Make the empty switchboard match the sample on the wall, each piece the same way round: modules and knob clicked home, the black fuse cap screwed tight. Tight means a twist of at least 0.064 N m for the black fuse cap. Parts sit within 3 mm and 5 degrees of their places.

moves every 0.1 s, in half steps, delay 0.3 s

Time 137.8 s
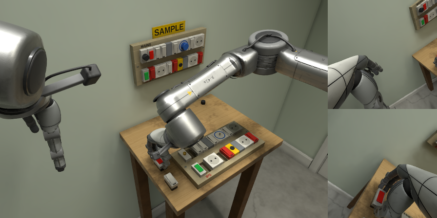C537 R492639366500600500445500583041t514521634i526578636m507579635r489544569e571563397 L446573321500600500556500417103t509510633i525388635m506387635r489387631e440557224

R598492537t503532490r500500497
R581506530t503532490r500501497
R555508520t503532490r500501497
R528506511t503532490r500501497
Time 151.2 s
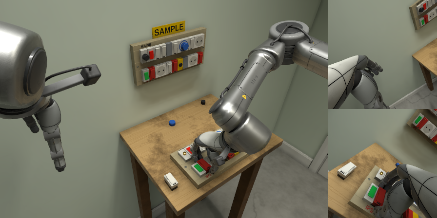C537 R528641362500600500444500583044t514520634i526580635m507580635r489546560e589560407 L446573321500600500556500417103t509510633i525388635m506387635r489387631e440558224

R503488499t499495500i500506500r500499506
R503480499t500498500i500502500m500503500r500499506
R503472499r500499506
R499470502m500499500r500499505
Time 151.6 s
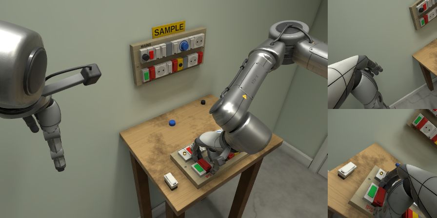C537 R528641362500600500444500583050t513518634i526584635m507584635r489546561e589560407 L446573321500600500556500417103t509510633i525388635m506387635r489387631e440558224

R495476504
R496488503r500499502
hold
R503498499
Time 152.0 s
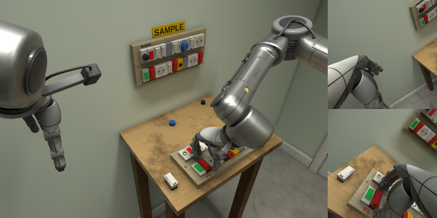C537 R528635362500600500444500583055t513515634i526586635m507587635r489544569e590556407 L446573321500600500556500417103t509510633i525388635m506387635r489387631e440558224

hold
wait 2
R498500504t500503500i500496500m500497500
R495500509t501507500i500493500m500493500
R494502511t502510500i500490500m500490500
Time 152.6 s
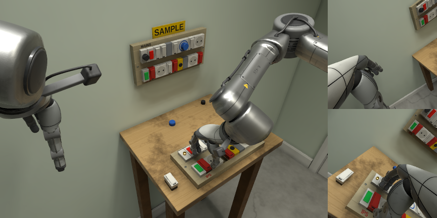C537 R527634362500600500444500583054t513515634i526586635m507586635r489543571e590555407 L446573321500600500556500417103t509510633i525388635m506387635r489387631e440558224

R495502509t502510500i500495500m500490500
R497504505t500502500i500495500m500495500
R501504503t500502500i500496500m500497500
R503504499t500502500
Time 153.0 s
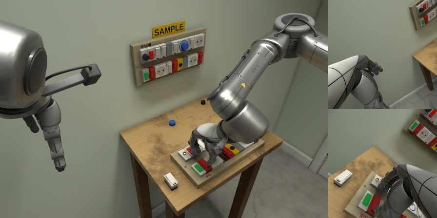C537 R526634364500600500444500583038t514523634i526577635m507577635r489543571e590555407 L446573321500600500556500417103t509510633i525388635m506387635r489387631e440558224

R503506499
R503506499i500498500m500498500
R503506499t500508499i499495499m500495499r500501498
R504512497t501514497i499493498m500493498r500500497
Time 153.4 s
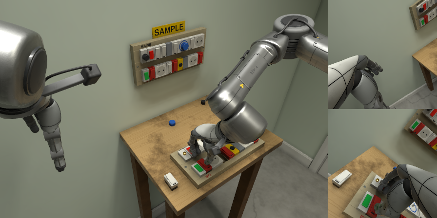C537 R525636365500600500444500583029t515527634i526573635m507573635r489543571e590556407 L446573321500600500556500417103t509510633i525388635m506387635r489387631e440558224

R504516497t500501500i500502500m500502500r500500501
R503522499t500499501
R502528501t499497501r500500502
R503526499t499497502
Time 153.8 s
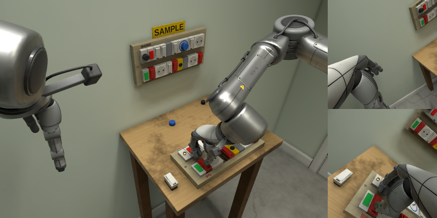C537 R526636364500600500444500583020t515531633i525567634m507567634r489544569e590557407 L447572321500600500556500417103t509510633i525388635m506387635r489387631e440558224

hold
hold
hold
R502504501t499495501i500502500m500502500
R502492501t498491501i500506500m500506500
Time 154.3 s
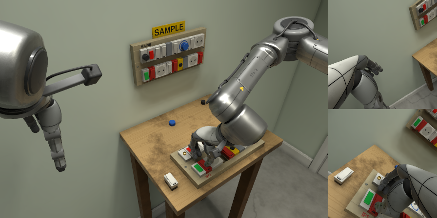C537 R526637364500600499444501583027t515530634i526572635m507573635r489543571e591558408 L447573321500600500556500417103t509510633i525388635m506387635r489387631e440558224

R503490499t498486500i500509500m500509500
R500490496t498487499i500510500m500510500
R491484491i500510500m500510500
R475478484500502500500
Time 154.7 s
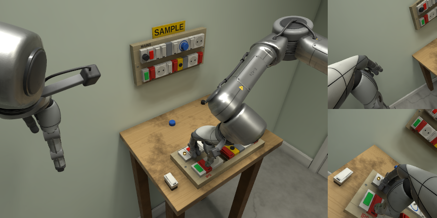C537 R526637364500600499444501583037t514524635i526577635m507577635r489543571e591557408 L446573321501600500556500417103t509510633i525388635m506387635r489387631e440558224

R450480471t500499500
R429486459500502500500
R422500456502504501500
R425512458
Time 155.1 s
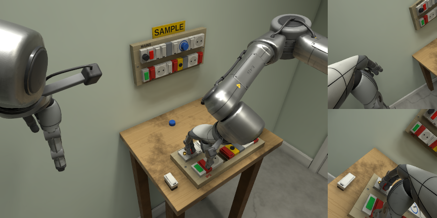C537 R521633362500600500445500584058t512513634i526588635m507588635r489543572e587556406 L447573321500600500556500417103t509510633i525388635m506387635r489387631e440558224

R443518467
R464516478499502502500
R483508489
R497502496e496510498
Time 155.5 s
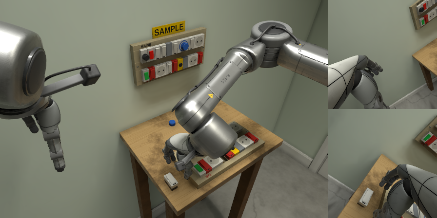C537 R504634352501600500447500585059t512513634i526588635m507588635r489543571e571557396 L446573321500600500556500417103t509510633i525388635m506387635r489387631e440558224

Re503512504
hold
hold
R502522501t500503500i500498500m500499500
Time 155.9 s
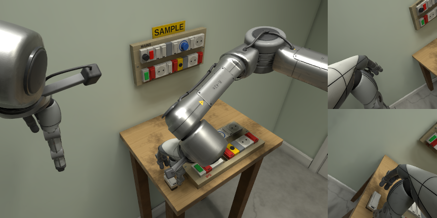C537 R501636350501600500447500585059t512513634i526588635m507588635r489543572e566560393 L447573321500600500556500417103t509510633i525388635m506387635r489387631e440558224

R499542502500498500500t501506500i500495500m500495500
R501536503
R502516501t501504500i500495500m500495500
Rt501504500i500495500m500495500
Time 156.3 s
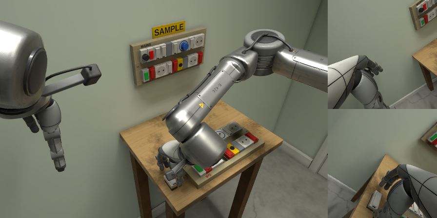C537 R501640350501600500447501585057t513515634i526587635m507588635r489543572e566562393 L446573321500600500556500417103t509510633i525388635m506387635r489387631e440557223

Ri500495500m500495500
Rt501504500i500495500m500495500
R503498499t500501500i500499500m501500500
R503494499t501513498i499495499m500495499r500500498
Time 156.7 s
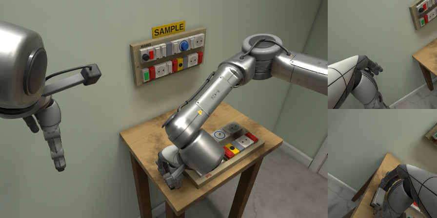C537 R500643351501600500447500585045t514520634i526581635m507581635r489543571e566565393 L446573321500600500556500417103t509510633i525388635m506387635r489387631e440557223

R503488499t502526494i499490498m499490497r500500497
R506468501t503533490i498485496m499485495r500500497
R515448506t503531491r500500497
R539436516500498500500t503532490i498482495m500483494r500500497
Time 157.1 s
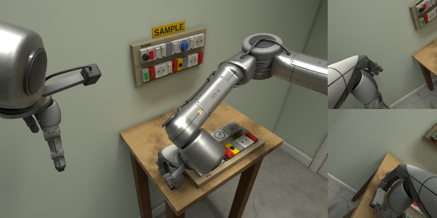C537 R500643351500600500447500585042t514521634i525579635m507579635r489543570e566565393 L446573321500600500556500417103t509510633i525388635m506387635r489387631e440557223

R564438530t503532490i499482496r500500497
R581454539t503532490r500500497
R588472543500498500500t503532490r500501497
R593488543t503532490r500501497
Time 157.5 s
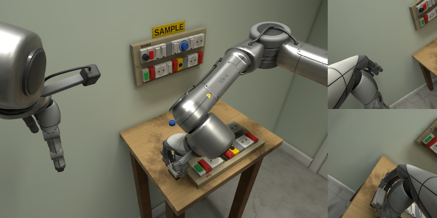C537 R506632353500600500446500584040t514523634i525579635m507579635r489543566e570558396 L446573321500600500556500417103t509510633i525388635m506387635r489387631e440557223

R596498545t503532490r500501497
R595508547t503532490r500501498
R591516542t503532490
R572520532501498498500t503532490r500502499
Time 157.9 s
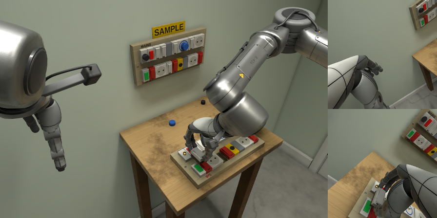C537 R525627363499600500445500583040t514523634i526578635m508579635r489544562e588551406 L447573321500600500556500417103t509510633i525388635m506387635r489387631e440557223

R549516522t503532490
R526508511t503532490
Rt503532490
Rt503532490
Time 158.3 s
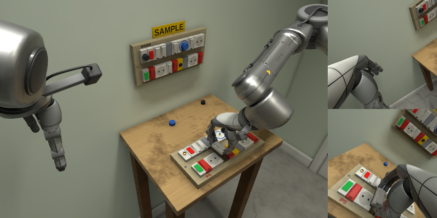C537 R542630371499600500444499583040t514523634i526578635m508579635r489546560e607551412 L447573321500600500556500417103t509510633i525388635m506387635r489387631e440557223

Rt503532490
R503502499t503532490
R505520498499504502500t503532490
R506536497499506502500t503532490
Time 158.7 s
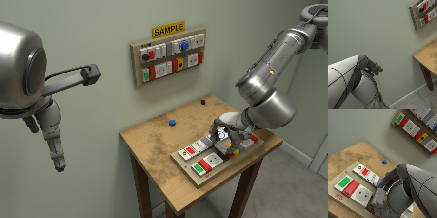C537 R543631372500600500444500583040t514523634i526578635m508579635r489547560e611551413 L446573321500600500556500417103t509510633i525388635m506387635r489387631e440557223

R504536497t503532490
R503526499t503532490
R504522497t503532490
R504522497t503532490
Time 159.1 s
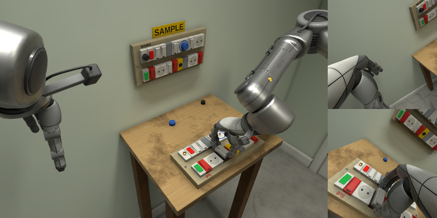C537 R544636372499600500446500584040t514523634i526578635m508579635r489547560e610555413 L447573321500600500556500417103t509510633i525388635m506387635r489387631e440557223

R503524499t503532490
R503522499t503532490
R503520499t503532490
Rt503533490m499484495
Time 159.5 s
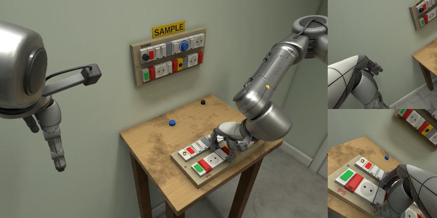C537 R544640372499600500446499584040t514523634i526578635m508579635r489547560e608559413 L447573321500600500556500417103t509510633i525388635m506387635r489387631e440557223

Rt503533490
Rt503533490
R503512499t502525494i498487498m499488497
R503504499t501509498i499496499m500496499
R504498497t500499500i500501500m501500500
R503496499m500501500
R503492499
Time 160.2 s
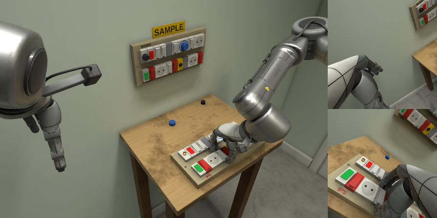C537 R544641372499600500446499584040t514522634i526579635m508579635r489547560e608560413 L447573321500600500556500417103t509510633i525388635m506387635r489387631e440557223

R503474499t500499500i500501500
R499454502t500498500i500503500m500502500
R493448510t499494500i500506500m500506500r500499503
R489458517t499493500i500507500m500508500r500497506
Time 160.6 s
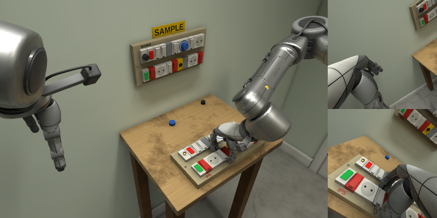C537 R544640372499600500446500584044t514520634i526580635m508581635r489547560e608559413 L446573321500600500556500417103t509510633i525388635m506387635r489387631e440557223

R492474514t499495500m499505500r500497507
Rr500498507
R502498501
Rr500500503
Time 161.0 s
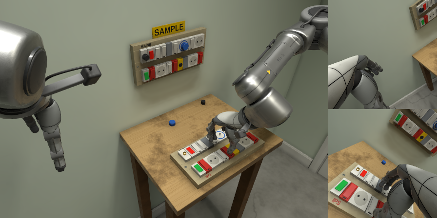C537 R542631374499600500446499584057t513514634i526587635m508588635r489544565e611552413 L446573321500600500556500417103t509510633i525388635m506387635r489387631e440557223

Ri499500500
Rt500498501i499504501m500495499
Rt498491501i496512501m499481489
Rt497483500i494519500m499466470
Rt497482499i494517499m500467457
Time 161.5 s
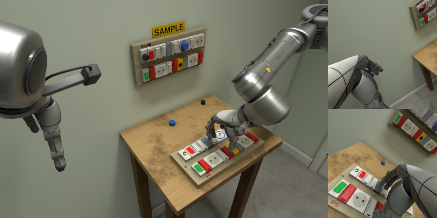C537 R542630374499600500446500584059t512513634i526588635m507588635r489543571e611551413 L446573321500600500556500417103t509510633i525388635m506387635r489387631e440557223

Rt498486498i494511498m502481460
hold
hold
Rm500500497
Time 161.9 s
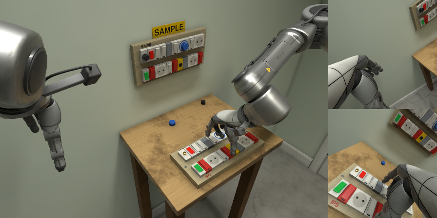C537 R542630374499600500446500584068t510496634i520608636m506553604r489543571e611551413 L446573321500600500556500417103t509510633i525388635m506387635r489387631e440557223

R502498501t501504501i500498501
R495500509t501508501i500495501
R487502520t502510501i500491501
R477502531t502510500i500490500
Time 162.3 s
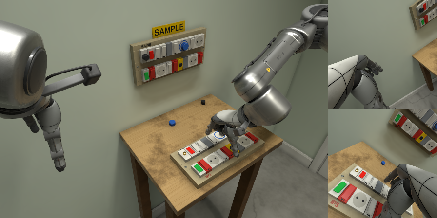C537 R542630375499600500446500584072t509491633i516611635m506547580r489543571e612551413 L446573321500600500556500417103t509510633i525388635m506387635r489387631e440557223

R470502538t502510500i500490500
R467504544t502510500i500491500
R469504545t502510500i500490500
R469502545t502510500i500490500
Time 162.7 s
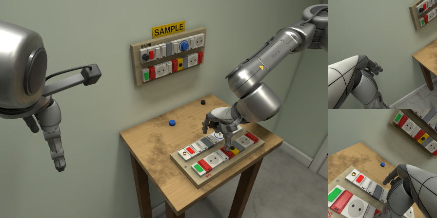C537 R537631380500600500446500584055t511503634i516599636m506547580r489543571e612551413 L446573321500600500556500417103t509510633i525388635m506387635r489387631e440557223

R467502544499498502500t502510500i500490500
R467504544t502509500i500490500
R467504544i500495500
R467502544502500501500t500501500i500496500
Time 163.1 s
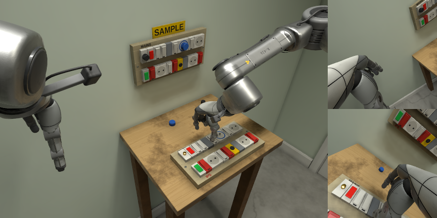C537 R529632391500600499446501584033t513517634i516585636m506547580r489543571e613553413 L446573321500600500556500417103t509510633i525388635m506387635r489387631e440557223

R467502544t500501500
R467504544i500495499
R467504544t501508499i501490498m500500498r500500498
R467504544t500501500i499500500m500500501r500500501
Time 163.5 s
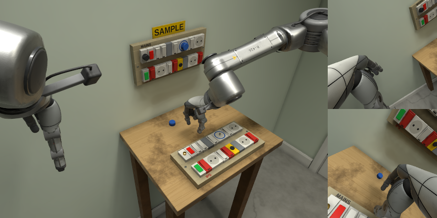C537 R522633400500600500446501584026t514522634i517579636m506547580r489543571e611554413 L446573321500600500556500417103t509510633i525388635m506387635r489387631e440557223

R468506542501498503500m500500501r500500501
R469512540i499505501
R469516540
R469520540
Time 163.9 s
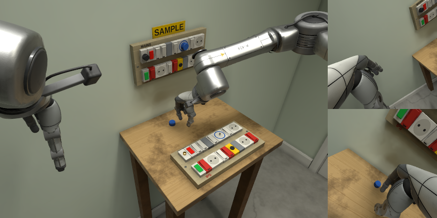C537 R513635411500600500445500584021t514524634i516577635m507547580r489543571e607556413 L446573321500600500556500417103t509510633i525388635m506387635r489387631e440557223

R473522538502500501500
R479518530
R485512519
R495506509
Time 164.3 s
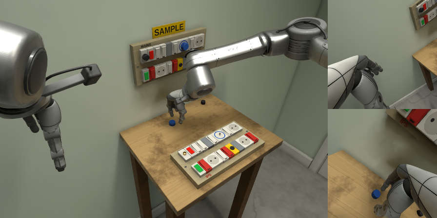C537 R507638418500600499445501583023t514523634i516578636m507547580r489543571e604560412 L446573321500600500556500417103t509510633i525388635m506387635r489387631e440557223

hold
hold
R501498498500498500500
hold
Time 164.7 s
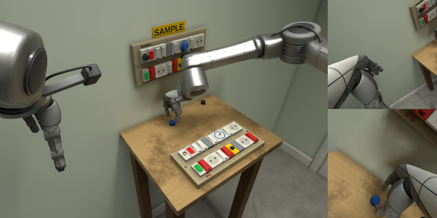C537 R504641422500600500445500583023t514523634i516578636m507547580r489543571e601563412 L446573321500600500556500417103t509510633i525388635m506387635r489387631e440557223

R503498499
hold
hold
R503496499
hold
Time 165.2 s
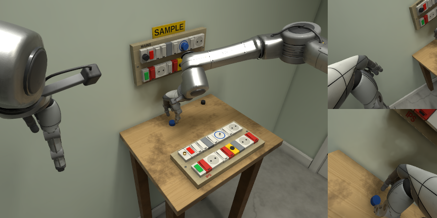C537 R504641422500600500444500583023t514523634i516578636m507547580r489543571e601563412 L446573321500600500556500417103t509510633i525388635m506387635r489387631e440557223

hold
hold
R503516499t501504500i500495500
R503534499t501506500i500493500
R503528499
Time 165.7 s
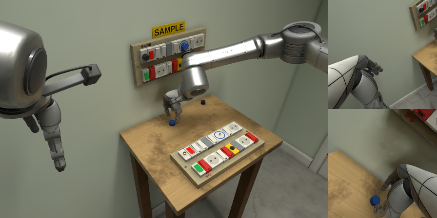C537 R504641422500600500444500583023t514523634i516578636m507547580r489543571e601562412 L446573321500600500556500417103t509510633i525388635m506387635r489387631e440557223

R503512499t501504500i500493499
R503504499t500504500i500493500
hold
Rt500502499i500498499
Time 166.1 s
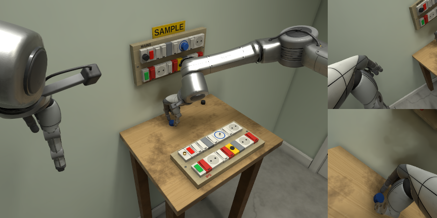C537 R504646422500600500444500583015t515529634i516572636m507547580r489543571e600565411 L446573321500600500556500417103t509510633i525388635m506387635r489387631e440557223

Rt500506498i501494497m500500498r500500498
R504496500t501511497i502490496m500500496r500500497
R503486499t501511497r500500497
R505464498t500511497m500500497r500500497
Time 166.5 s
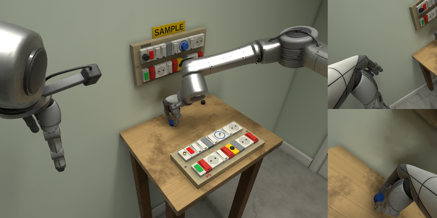C537 R504646422500600500444500583012t515529634i516568636m507547580r489543571e600566411 L446573321500600500556500417103t509510633i525388635m506387635r489387631e440557223

R513442493t501511498m500500497r500500497
R535428478500498500500t501510498m500500497r500500497
R558426463t501510498m500500497r500500497
R578444451500498500500t501510497m500500497r500501497
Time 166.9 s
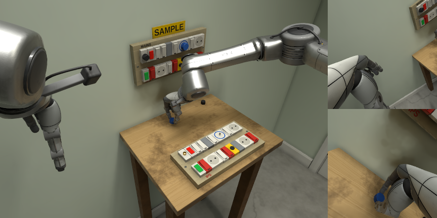C537 R504642422500600500444500583011t515531634i517568635m507547576r489544567e601564412 L446573321500600500556500417103t509510633i525388635m506387635r489387631e440557223

R591466445498498499500t501510497m500500497r500501497
R595484442t501510497m500500497
R596496440498498499500t501510498m500500497r500501498
R596510440
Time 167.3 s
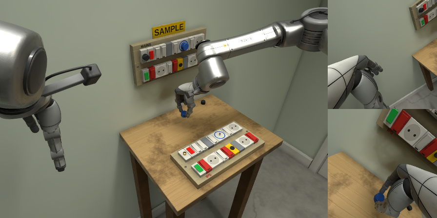C537 R518628414499600501443499582011t515531634i517568635m507547572r489544563e612553413 L447573321500600500556500417103t509510633i525388635m506387635r489387631e440557223

R593518441497498496500t501510498m500501498r500501499
R573518453497496496500
R551516468
R526510485
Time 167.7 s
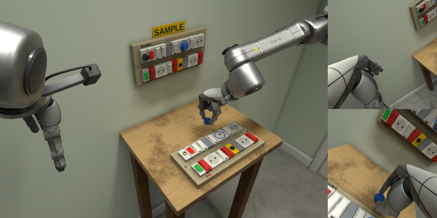C537 R538628401499600501442499581011t515531634i517568635m507547568r489545561e627550414 L446573321500600500556500417103t509510633i525388635m506387635r489387631e440557223

R510504494
hold
hold
R501508498
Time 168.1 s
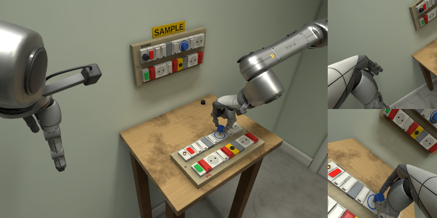C537 R547631395500600500441500581011t515531634i517568635m507548567r489546561e634551414 L447573321500600500556500417103t509510633i525388635m506387635r489387631e440557223

R499518497503500499500
R501518498
R503514499
R503512499
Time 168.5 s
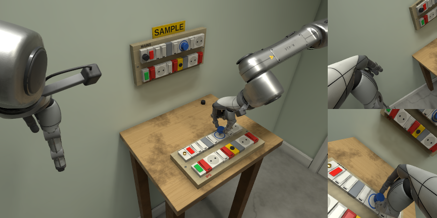C537 R547633395500600500441500581011t515531634i517568635m507548567r489546561e634551414 L447573321500600500556500417103t509510633i525388635m506387635r489387631e440557223

R503510499
hold
hold
hold
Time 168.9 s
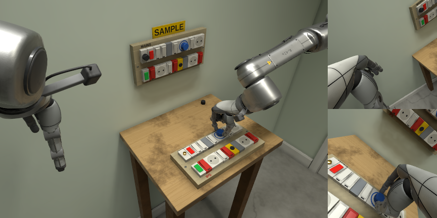C537 R546636395501600501441500581011t515531634i517568635m507548567r489546561e632554415 L446573321500600500556500417103t509510633i525388635m506387635r489387631e440557223

R503500499t500505499i500495499
Rt500499500i500499500
Ri500501500
hold
Rt500499500i500501500
Ri500501500
Rt499496500i500504500
hold
Rt500498500m500499503r500499503
Ri500502500m500498507r500499506
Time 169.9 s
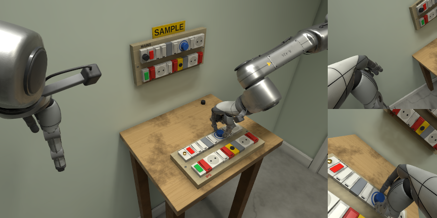C537 R546637395501600501441500581014t515529634i517570635m507548567r489546561e632554415 L446573321500600500556500417103t509510633i525388635m506387635r489387631e440557223

R503494499m500499509r500498507
R503484499r500499506
R503478499m500500502r500499504
R503476499m500500502r500500503
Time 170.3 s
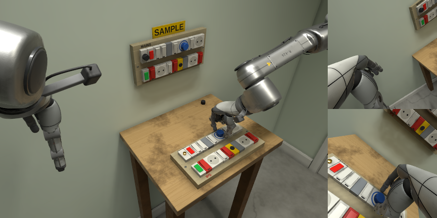C537 R546637395501600501441500581018t515526634i517574635m507547571r489545564e632554415 L446573321500600500556500417103t509510633i525388635m506387635r489387631e440557223

R506480494i499500500m500500502
R516488483m500500502
R523496478499500502500m500500502
R525502479
